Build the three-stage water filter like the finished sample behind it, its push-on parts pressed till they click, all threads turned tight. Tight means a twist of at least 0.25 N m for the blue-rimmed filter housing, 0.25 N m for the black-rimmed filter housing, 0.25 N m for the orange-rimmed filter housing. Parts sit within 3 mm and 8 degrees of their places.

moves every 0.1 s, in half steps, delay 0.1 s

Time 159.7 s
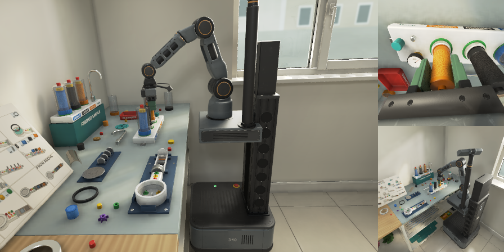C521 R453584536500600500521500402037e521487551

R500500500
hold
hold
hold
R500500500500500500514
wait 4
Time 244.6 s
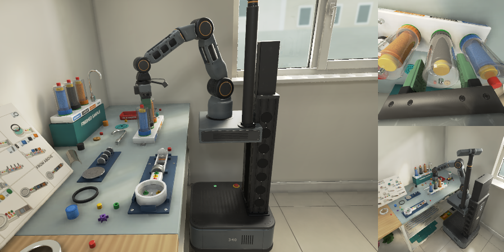C521 R450575515500600501520501402056e519488545

R500502500498612499500
R500502500498612499500
R500502500497612501500
R500502500499612502500
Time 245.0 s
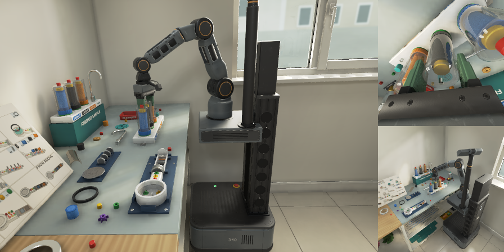C521 R450575514500600501444501417056e519488545

R500502500499612502500
R501502503499612502500
R501502503499612502500
R501502503499610502500
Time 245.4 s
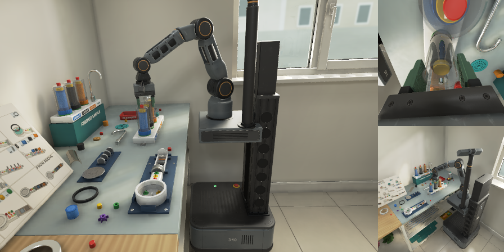C521 R450575514500600501402501483056e519488545

R502502501499610502500
R502502501499612502500
R502502501499606502500
R502502501499568502500
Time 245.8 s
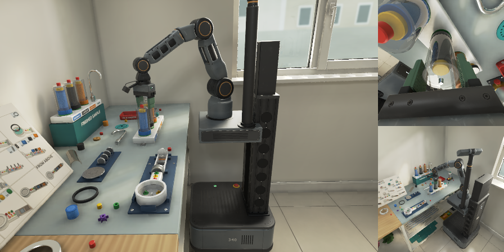C521 R449575514500600500419500558056e519488545

hold
R502500501500504500500
hold
hold
R502500501500500500510
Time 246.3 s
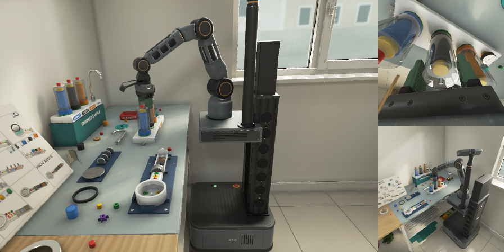C521 R449575514500600500440500580056e519488545

hold
hold
hold
hold
hold
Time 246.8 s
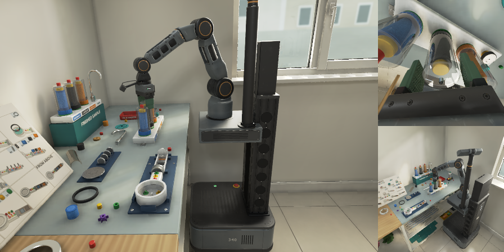C521 R450575514500600500440500580066e519488545

R500500500500492500500
R500500500500454500500
R500500500500412500500
R500500500500388500500
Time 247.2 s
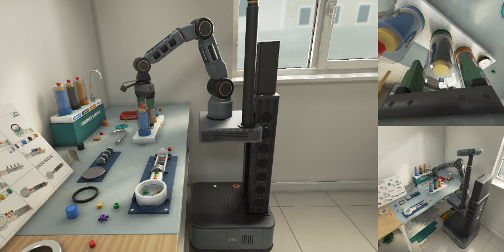C521 R450575514500600500424500565066e519488545

R500500500502384501500
R499500502502384501500
R500500500500384500500
R500500500500384500500
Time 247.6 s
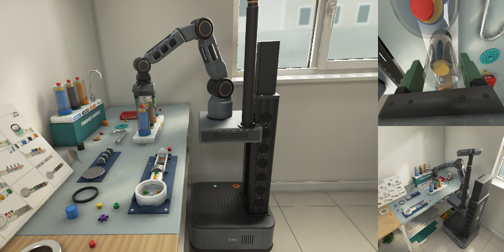C521 R450575515500600501401500488066e519488545

R500500500500384500500
R500500500500384500500
R500500500500386500500
R500500500500384500500
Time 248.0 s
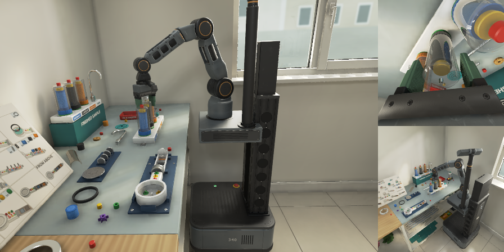C521 R450575514500600500441500419066e519488545

R502500501500384500500
R501500503500384500500
R499500502500384500500
R500500500502384501500
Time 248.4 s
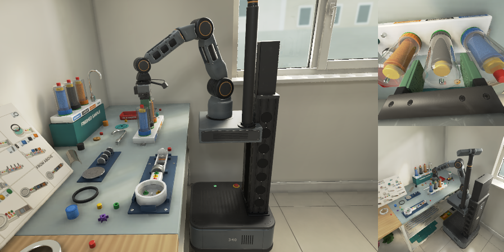C521 R450575515500600500520500402066e519488545

R500500500502384501500
R500500500500384500500
R500500500500384500500
R500500500500386500500
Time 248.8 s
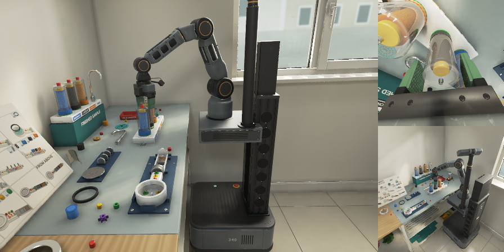C521 R450575515500600500586500448066e519488545

R500500500500384500500
R500500500500384500500
R500500500502384501500
R500500500502386501500
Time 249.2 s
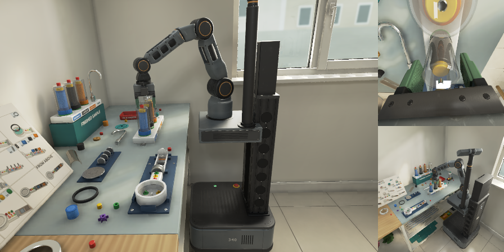C521 R450575515500600500596500528066e519488545

R500500500500386500500
R500500500500384500500
R500498500500384500500
R500500500500384500500
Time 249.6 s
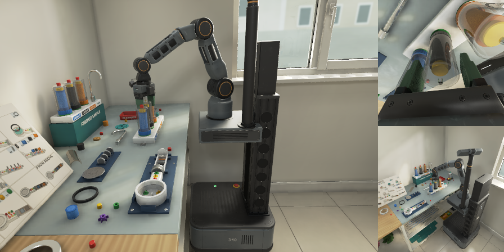C521 R450575515500600500544500590066e519488545

R500500500500392500500
R500500500500430500500
hold
hold
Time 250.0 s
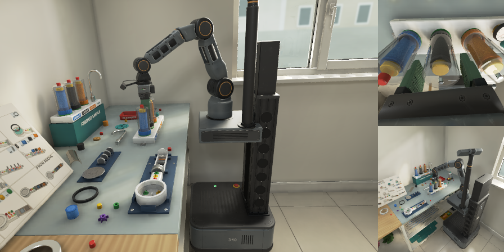C521 R450575514500600500484500599066e519488545

R500500500500500500484
hold
hold
hold
hold
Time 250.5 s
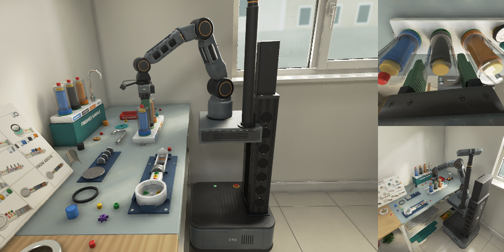C521 R450575515500600500484500599056e519488545

hold
hold
R500500500500500500493
R500500500500500500504
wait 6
R500500500500546500500
R500500500500592500500
R500500500500614500500
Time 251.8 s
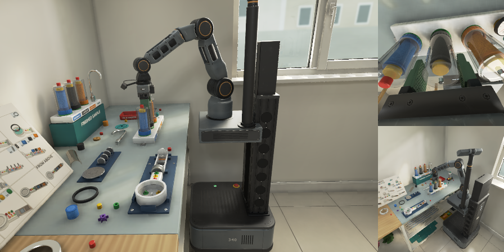C521 R450575514500600500505500600055e519488545

R500500500500616500500
R500500500500616500500
R499500502500616500500
R499500502500616500500
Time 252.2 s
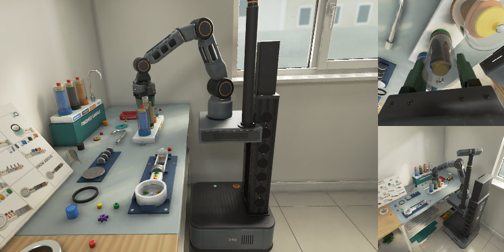C521 R450575514500600500576500564055e519488545

R501500503500616500500
R501500503500616500500
R502500501500616500500
R502500501500616500500
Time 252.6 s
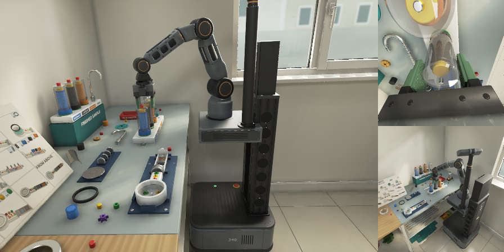C521 R450576514500600500599500487055e519488545

R502500501500614500500
R502500501500616500500
R502500501500616500500
R502500501500616500500
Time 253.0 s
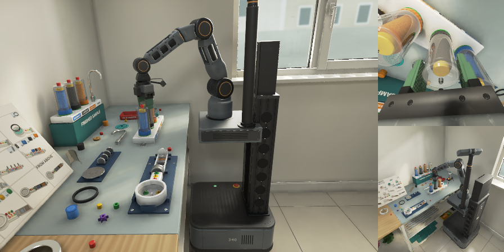C521 R449576514500600500558500418055e519488545

R502500501500616500500
R502500501500616500500
R502500501500616500500
R502500501500616500500
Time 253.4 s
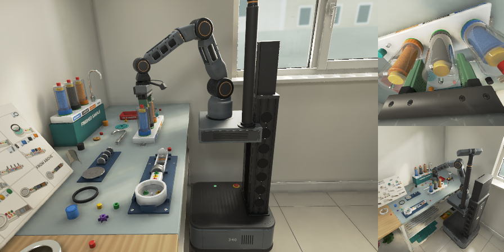C521 R449576515500600500479500402055e519488545

R502500501500616500500
R502500501500616500500
R503500499500616500500
R503500499500616500500
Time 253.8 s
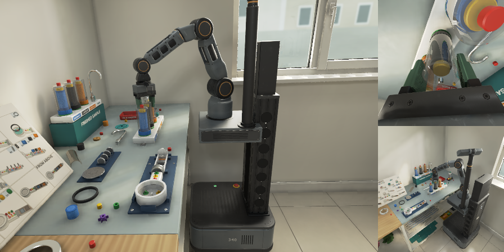C521 R449576515500600500414500450055e519488545

R503500499500616500500
R501500498500616500500
R500500500500616500500
R500500500500616500500
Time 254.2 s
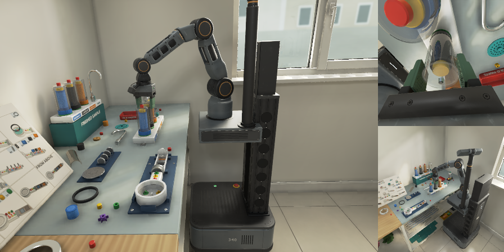C521 R450576515500600500404500529055e519488545

R500500500500608500500
R500500500500570500500
hold
R500500500500506500500
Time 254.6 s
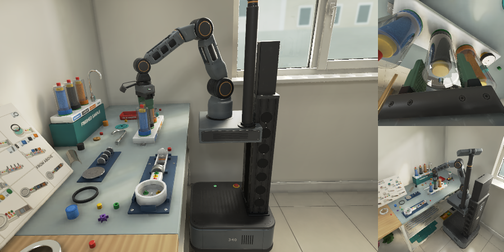C521 R450576515500600500439500579055e519488545

hold
hold
R500500500500500500511
hold
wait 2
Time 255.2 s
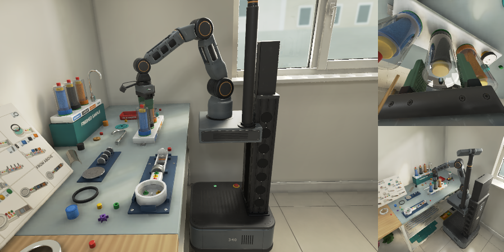C521 R450576515500600500440500580055e519488545

hold
hold
R500500500500492500500
R500500500500454500500
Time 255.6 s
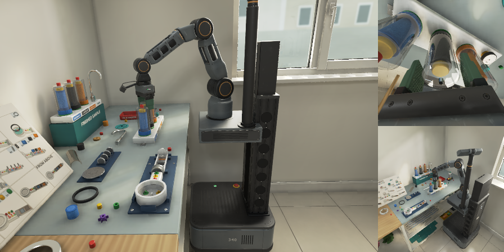C521 R450576515500600500439500580066e519488545

R500500500500412500500
R500500500500388500500
R500500500500384500500
R500500500500384500500
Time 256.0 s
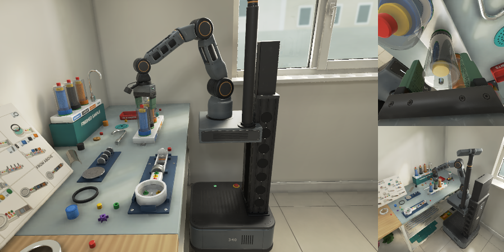C521 R450576515500600500404500530066e519488545

R500500500500384500500
R500500500500384500500
R500500500500384500500
R500500500500384500500
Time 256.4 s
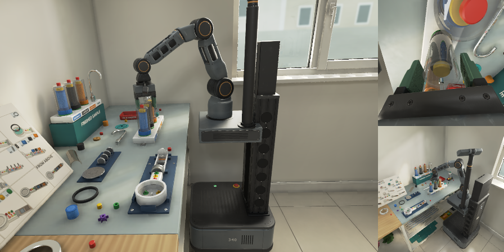C521 R450576514500600500414500449066e519488545

R500500500500386500500
R500500500500384500500
R500500500500384500500
R500500500500384500500
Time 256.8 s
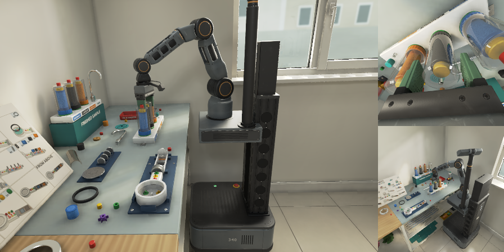C521 R450576514500600500479500402066e519488545

R500500500500386500500
R499500502500384500500
R499500502500384500500
R500500500502384501500
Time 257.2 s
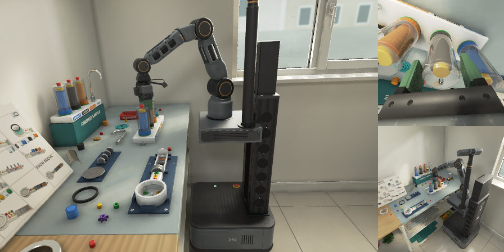C521 R450576515500600500558500418066e519488545

R500498500502384501500
R502498501500386500500
R500500500500386500500
R500500500500384500500
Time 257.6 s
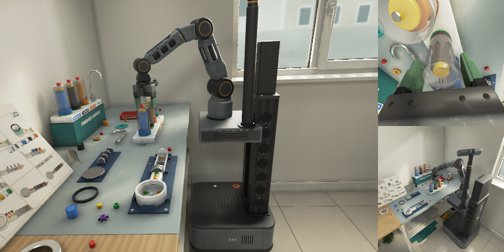C521 R450576515500600500599500487066e519488545

R500500500500384500500
R500500500500384500500
R500500500500384500500
R500500500500386500500
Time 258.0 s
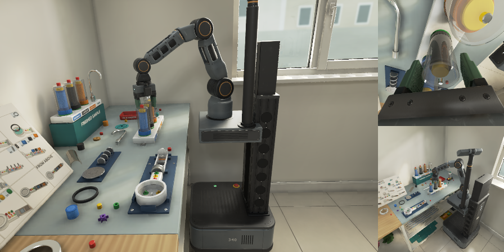C521 R450576515500600500577500564066e519488545

R500500500500384500500
R500500500500384500500
R500500500499392502500
R500500500499430502500
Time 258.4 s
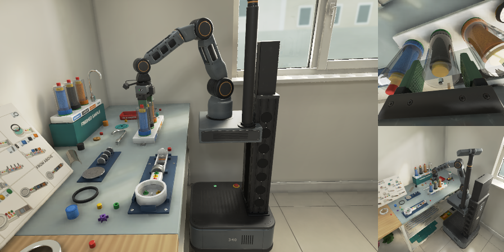C521 R450576514500600500505500600066e519488545

R502500501500472500500
R500500500
R500500500500500500484
hold
hold
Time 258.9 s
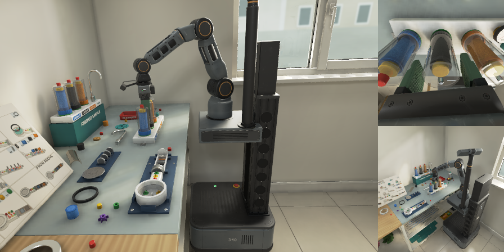C521 R450576514500600500483500599066e519488545

hold
hold
hold
hold
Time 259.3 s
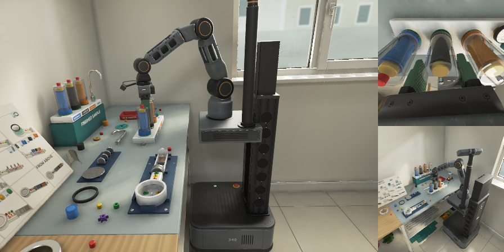C521 R450576514500600500483500599055e519488545

R500500500500500500493
R500500500500500500504
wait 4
R500500500500546500500
R500500500500592500500
R500500500500614500500
R500500500500616500500
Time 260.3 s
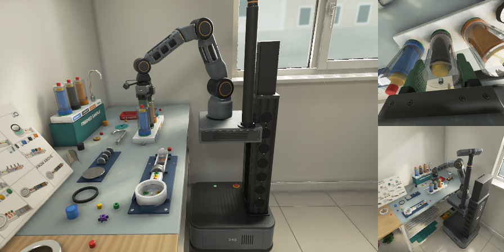C521 R450576514500600500525500597055e519488545

R499500502500616500500
R499500502498616499500
R501500503498616499500
R501500503498614499500
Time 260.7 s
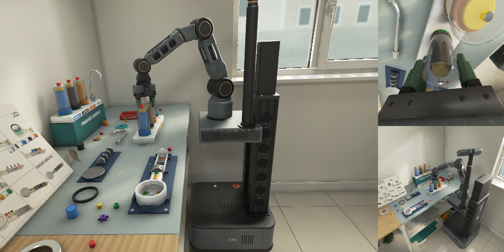C521 R450576514500600500588500547055e519488545

R502500501500616500500
R502500501500616500500
R502500501498616499500
R502500501498616499500
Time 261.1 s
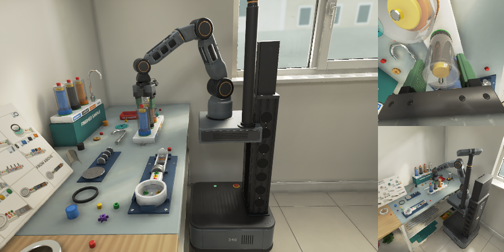C521 R449576514500600500595500467055e519488545

R502500501498616499500
R502500501498616499500
R502500501498616499500
R502500501498616499500
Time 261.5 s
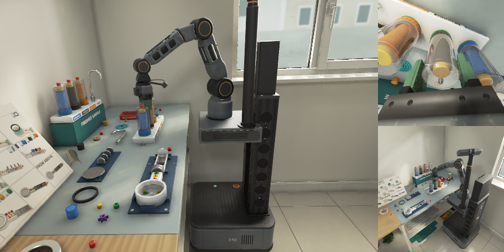C521 R449576514500600501540501408055e519488545

R502500501498616499500
R502500501498616499500
R502500501497616501500
R503500499497616501500
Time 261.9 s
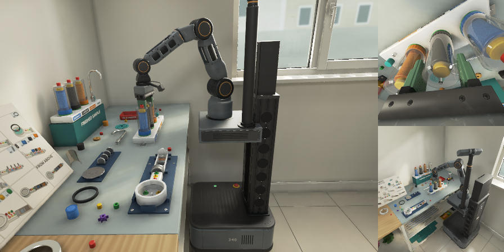C521 R449577515500600501459501409055e519488545

R503500499497616501500
R503500499499616502500
R503500499499616502500
R501500498499616502500
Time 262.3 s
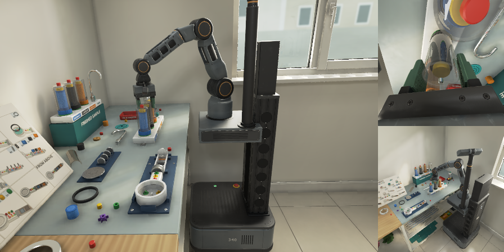C521 R450577515501600501405501468055e519488545

R500500500499616502500
R500500500499616502500
R500500500499616502500
R500500500499608502500
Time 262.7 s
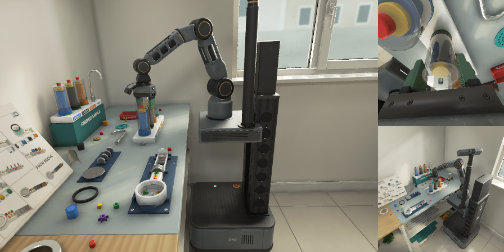C521 R450577515501600500413500548055e519488545

R500500500499570502500
hold
R500500500500504500500
hold
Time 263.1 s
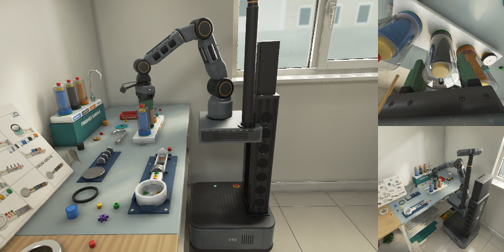C521 R450577515500600500439500579055e519488545

hold
R500500500500500500511
hold
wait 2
R500500500500492500500
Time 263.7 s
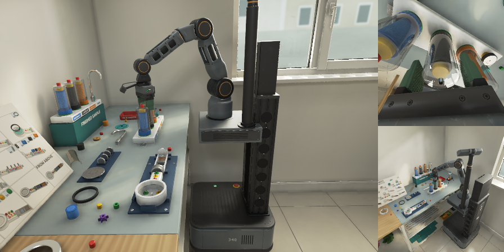C521 R450577515500600500439500579066e519488545

R500500500500454500500
R500500500500412500500
R500500500500390500500
R500500500500386500500
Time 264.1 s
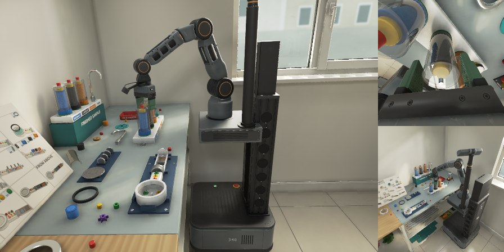C521 R450577515500600500412500548066e519488545

R500500500500386500500
R500500500500384500500
R500500500500384500500
R500500500500384500500
